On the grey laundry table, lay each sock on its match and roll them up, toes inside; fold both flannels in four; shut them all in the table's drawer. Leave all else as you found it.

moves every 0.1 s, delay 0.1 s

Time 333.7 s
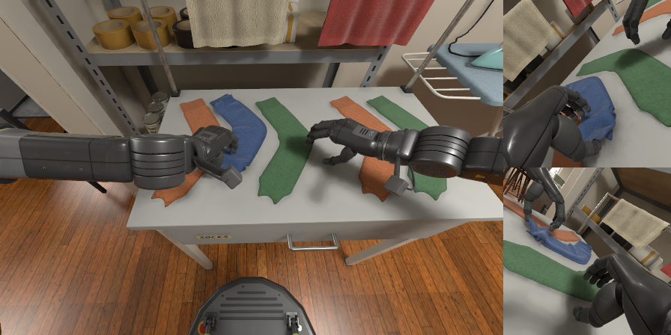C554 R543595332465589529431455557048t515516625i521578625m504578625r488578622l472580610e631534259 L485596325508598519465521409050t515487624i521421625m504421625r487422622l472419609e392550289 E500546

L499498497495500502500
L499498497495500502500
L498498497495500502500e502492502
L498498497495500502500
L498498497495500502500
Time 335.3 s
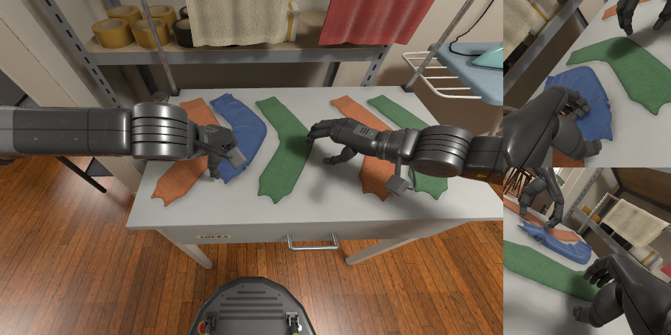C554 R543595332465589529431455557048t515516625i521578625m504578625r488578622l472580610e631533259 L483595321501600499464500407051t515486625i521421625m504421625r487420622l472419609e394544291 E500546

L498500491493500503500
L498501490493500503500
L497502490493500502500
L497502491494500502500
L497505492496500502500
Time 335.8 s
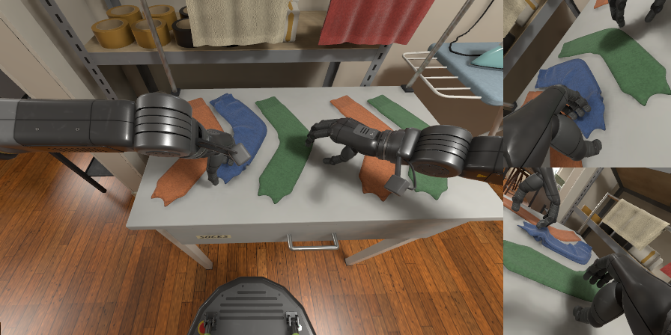C554 R543595332465589529431455557048t515516625i521578625m504578625r488578622l472580610e631533259 L483596317496599489464488408051t515486625i521421625m504421625r487420622l472419609e396543292 E500546

L497509492e500501500
L497512493e498503499
L497511495
L499507498
L501502502
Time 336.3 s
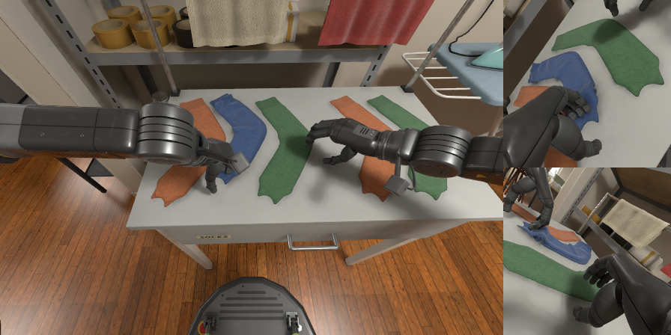C554 R543595332465589529431455557048t515516625i521578625m504578625r488578622l472580610e631533259 L481600314494599485464484408051t515486625i521421625m504421625r487420622l472419609e396544292 E500546

L502500506
L503499507
L503499508i500499501
L502499507
L502499507
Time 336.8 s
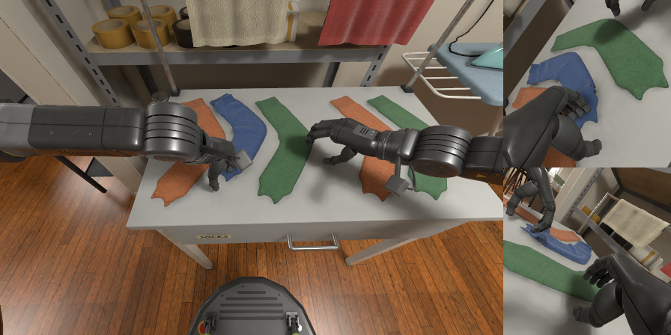C554 R543595332465589529431455557048t515516625i521578625m504578625r488578622l472580610e631533259 L483601316494599485464484408050t515486625i521421625m504421625r487420622l472419609e397544293 E500546

L502499505
L501499503i500498500
hold
hold
hold
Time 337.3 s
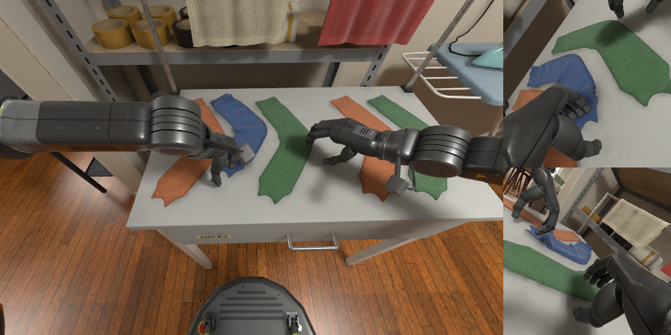C554 R543595332465589529431455557048t515516625i521578625m504578625r488578622l472580610e631533259 L483600319494599485464484408050t515486625i521421626m504421625r487420622l472419609e398544294 E500546

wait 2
L499497499503500498500
L500496499505500497500
L501496502507500497500
L502498505507500497500i500501500
L502501507505500498500
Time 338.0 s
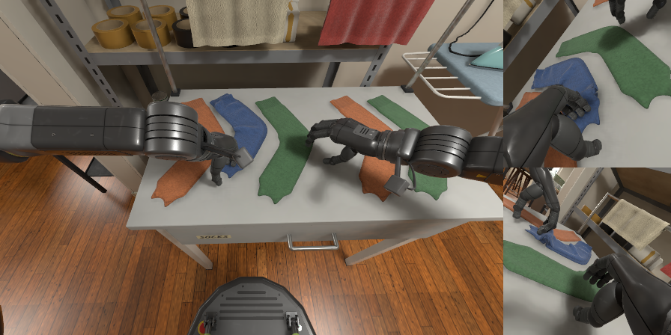C554 R543595332465589529431455557048t515516625i521578625m504578625r488578622l472580610e631533259 L484600320497600492464491407051t515486625i521420626m504421625r487420622l472419609e397545293 E500546

L501503506
L501504504
L500504501
hold
L499501498
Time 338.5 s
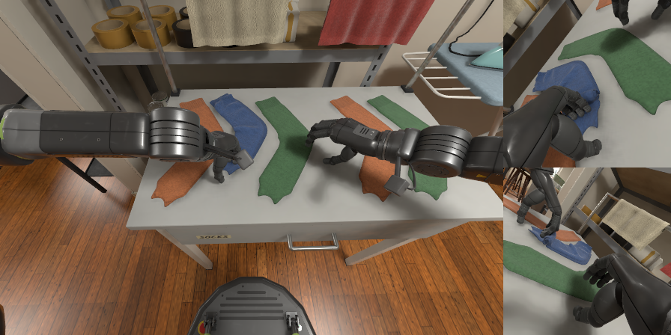C554 R543595332465589529431455557048t515516625i521578625m504578625r488578622l472580610e631533259 L485601322499600495464495407050t515486625i521421626m504421625r487420622l472419609e397546293 E500546

L498501496
L497501494
L497501492
L496501491
L496501490i500500499
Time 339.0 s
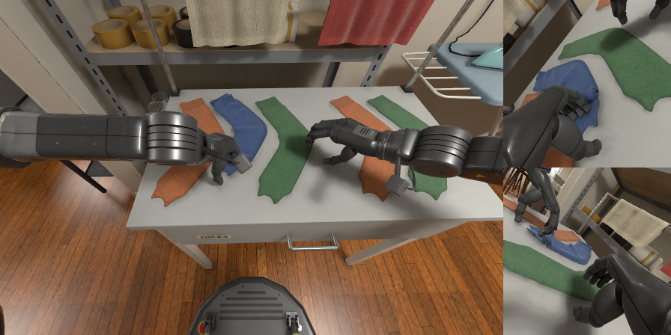C554 R543595332465589529431455557048t515516625i521578625m504578625r488578622l472580610e631533259 L484601321499600495464495407051t515486625i521420626m504421625r487420622l472419609e396547292 E500546

L495501490
L495501489
L495500489e497497497
L495500489e497496497
L495500489i500501501
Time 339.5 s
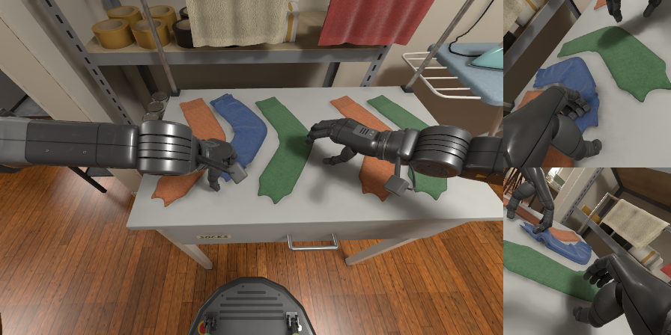C554 R543595332465589529431455557048t515516625i521578625m504578625r488578622l472580610e631533259 L482602316499600495464495407051t515486625i521420625m504421625r487420622l472419609e394547291 E500546

L495501489
L495500489
L495501490m500500501
L496501491
L496501492
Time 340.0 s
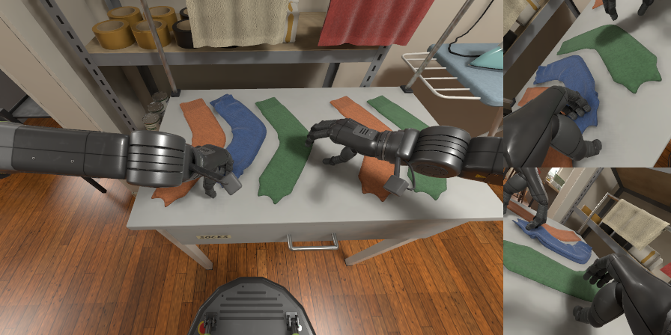C554 R543595332465589529431455557048t515516625i521578625m504578625r488578622l472580610e631534259 L481602312499600495464495407051t515486625i521420626m504420626r487420622l472419609e393546290 E500546

L497501492
Li499502500
hold
hold
L499497499500500500500t500502500i500498500m501497500r500498500l500497500
L499494501501500500500t500507500i500491500m501491500r500492500l501494500
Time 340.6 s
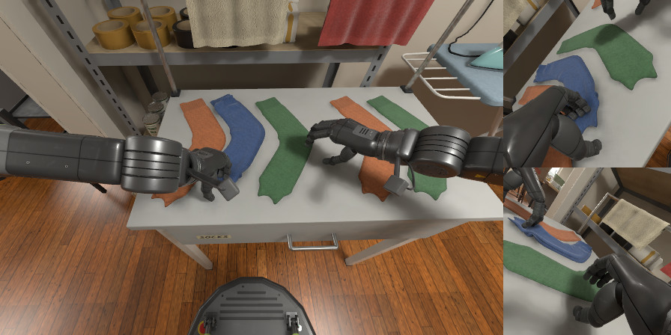C554 R543595332465589529431455557048t515516625i521578625m504578625r488578622l472580610e631533259 L480602310499600496464495407050t515486625i520421626m504420626r487420622l472419609e392547289 E500546

L500491504502500500500i500490500m501490500
L501490506502500500500i501494500m500495500
L502492507502500499500
L502494508503500499500i500501500m499501500l500499500
L503498510504500499500
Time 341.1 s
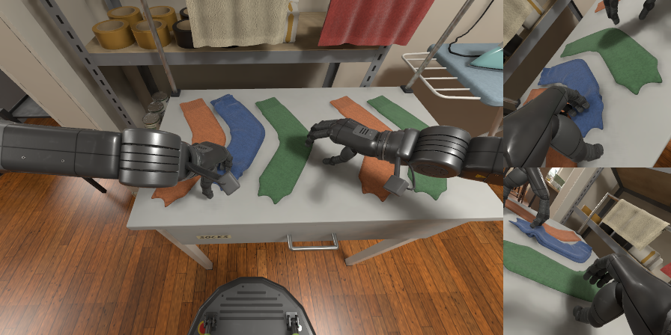C554 R543595332465589529431455557048t515516625i521578625m504578625r488578622l472580610e631533259 L480598313499600498464498407066t515493625i521412626m505411626r487412622l473413609e392545289 E500546

L504500512504500499500l500499500
L504503511504500499500l500499500
L503503508503500499500
L501506504502500499500
L500507502
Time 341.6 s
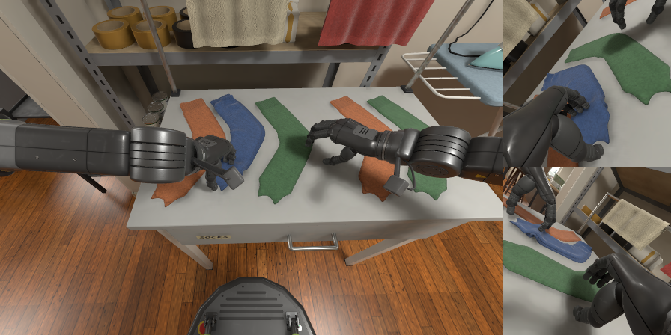C554 R543595332465589529431455557048t515516625i521578625m504578625r488578622l472580610e631533259 L482599318501600504464504407066t515493625i521413626m504412626r487412622l473410609e393547290 E500546

L500509500
L500508500
L500506499e500501501
hold
L499502499
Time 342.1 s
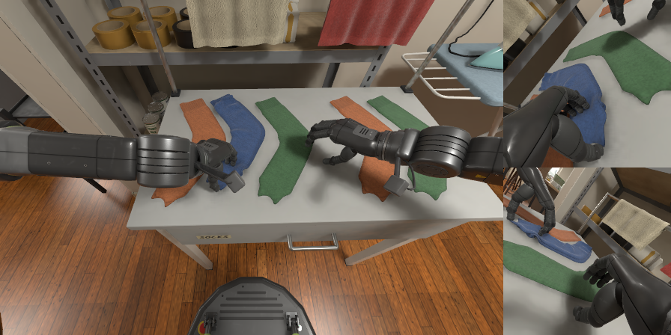C554 R543595332465589529431455557048t515516625i521578625m504578625r488578622l472580610e631533259 L483602319501600505464505407066t515494624i521413626m504413625r487412622l473411609e393549290 E500546

hold
Lt501500500
Li501499500m500501500l500499500
Lt500495500i500504500m500505500r500504500l500504500
L500502500l500504500
L500502501i500504500m500505500r500504500l500502500
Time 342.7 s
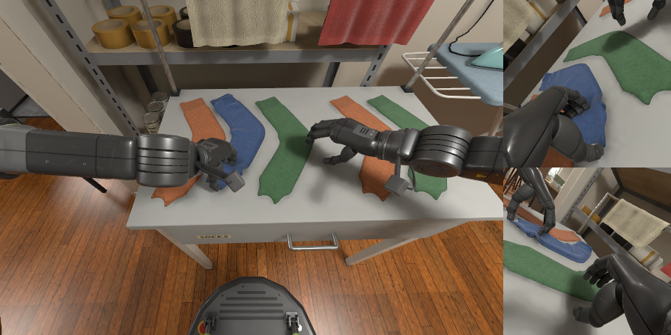C554 R543595332465589529431455557048t515516625i521578625m504578625r488578622l472580610e631533259 L483602319501600505464505407063t515493624i521415626m504415625r487414622l473414610e393548290 E500546

L500502502t500495500i500504500m500505500r500505500l499498499
L500502501i500505500m500505500r500505500l499497498
L500502501t500495500m500505500r500505500l499494498
L500502501t500495500i500505500m500505500r500505500l499492498
L500502501t500495500i500505500m500505500r500506500
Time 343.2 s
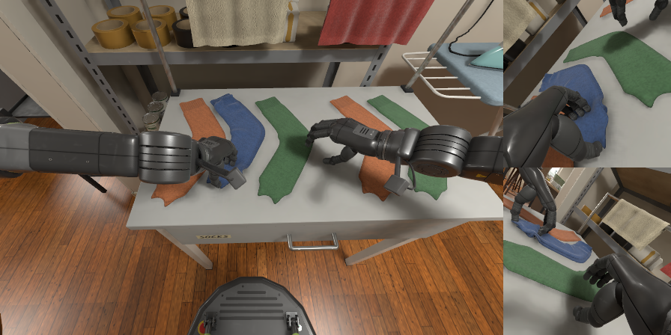C554 R543595332465589529431455557048t515516625i521578625m504578625r488578622l472580610e631533259 L483602320501600505464505407052t515488624i521421626m504421625r487421622l474416611e394548291 E500546

L500502501t500495500i500506500m500505500r500506500
L500502501t500495500i500506500m500505500r500506499
L500502501t500495500i500506500m500504500r500506499
L500502501t500496500i500506500m500504501r500506500
L500502501t500496500i500506500m500504501
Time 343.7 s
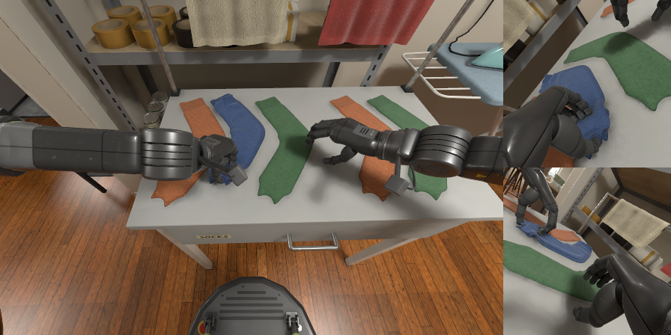C554 R543595332465589529431455557048t515516625i521578625m504578625r488578622l472580610e631533259 L484602322501600505464505407038t515482624i521428626m504428625r487431621l472410609e394548291 E500546

L500502501t500496500i500507500m500504501r500505500
L500502501t500496500i500507500m500505500r500505500
L500503500t500496500i500507499m500505500r500505500
L500503500t500495500i500508499m500505500r500505500
L500503500t500495500i500507499m500505500r500505500
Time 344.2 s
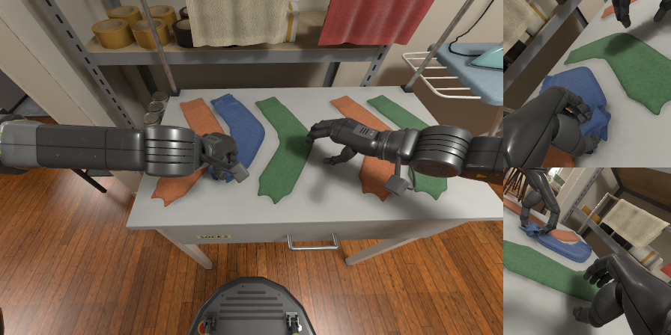C554 R543595332465589529431455557048t515516625i521578625m504578625r488578622l472580610e631533259 L484602323501600505464506407025t515476625i521437626m504436625r487438622l472410609e395548292 E500546

L500502501t500495500m500504501r500506500
L500502501t500495500i500505500m500504501r500506500
L500502501t500495500m500504501r500506500
L500503501t500495500i500505500m500505500r500506500
L500503501t500494500i500505500m500505500r500506500
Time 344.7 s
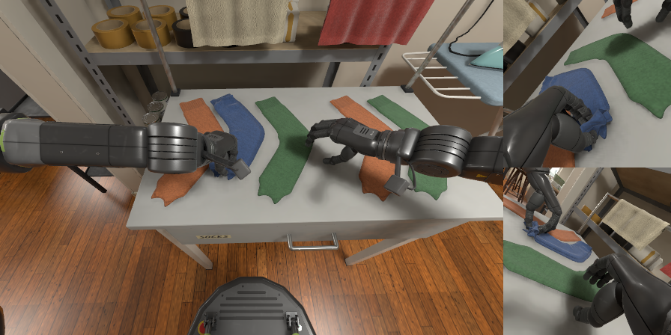C554 R543595332465589529431455557048t515516625i521578625m504578625r488578622l472580610e631533259 L485602325501600505464505407011t515470625i521445626m504444625r487447622l472410609e396548292 E500546

L500503501t500493499i500505499m500505500r500505499
Lt500494499i500506499m500505500
Lt500497499m500505500
Lt501488497m500502499r500501500
Lt503473491i499511495m501505497
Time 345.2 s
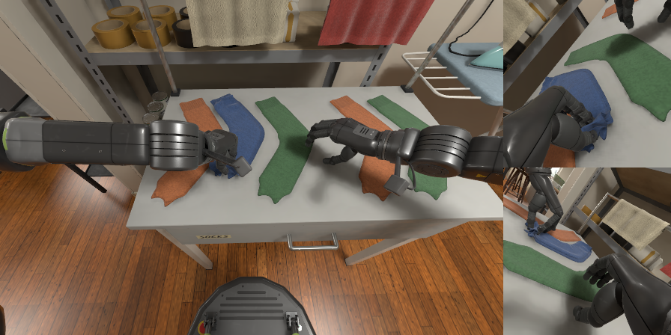C554 R543595332465589529431455557048t515516625i521578625m504578625r488578622l472580610e631533259 L485602326501600505464505407006t515471626i521450626m504450625r487453621l472410609e396548292 E500546

Lt504461483i498517491m501508495l500501500
Lt505460481i498519490
Ll500502500
Lt505462482l500502501
Ll500503501
L499502499499500500500l501502500
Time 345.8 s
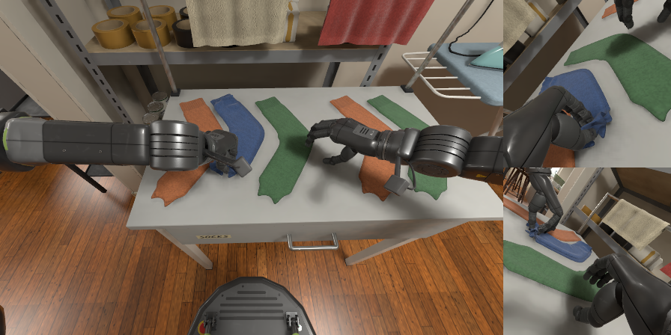C554 R543595332465589529431455557048t515516625i521578625m504578625r488578622l472580610e631533259 L485602325501600505464505407003t514467625i520448626m504449625r487453622l472412609e396548293 E500546

L499500499497500501500m500510495l501500500
L499499500495500502500l500499500
L499497501494499503500
L500495502493499503500i499521490l500499500
L500494501493500503500
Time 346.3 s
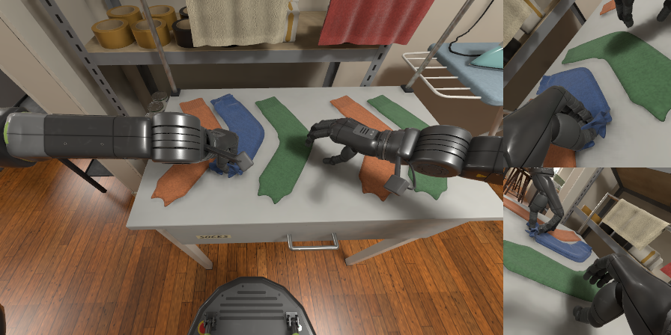C554 R543595332465589529431455557048t515516625i521578625m504578625r488578622l472580610e631533259 L485601325499600500464500407003t514467625i520448626m502449625r487453622l472413610e397547293 E500546

L501493502492500503500
L501493502492500503500e508489505
L501493503491500503500t505462481
L501494503491500504500
L501494504490500504500t505462482
